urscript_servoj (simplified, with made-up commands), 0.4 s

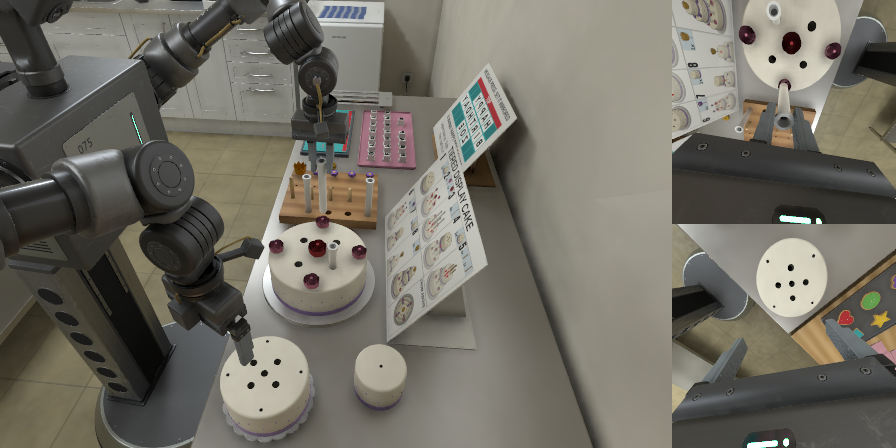R joints 131 40 -121 126 -70 23 -73, 432 -282 1044, 0 0 -100, 91 -42 0, 110. L joints 128 16 -115 102 -69 32 83, 509 139 1085, 0 0 -100, -100 0 0, 23. Torso joints 710. Base. Camera 670 -595 1579, -13 74 -66, 98 17 0
right: servoj([2.2890, 0.7017, -2.1095, 2.2010, -1.2237, 0.4048, -1.2806])
right: rq_move(0)
left: servoj([2.2297, 0.2875, -2.0143, 1.7759, -1.2125, 0.5657, 1.4509])
left: rq_move(201)
set_torso([0.710])
set_base([0.000, 0.000, 0.0000])

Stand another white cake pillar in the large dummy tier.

left: servoj([2.2157, 0.0815, -1.9333, 1.7269, -1.1645, 0.5892, 1.6507])
left: rq_move(206)
set_base([0.000, 0.000, 0.0005])
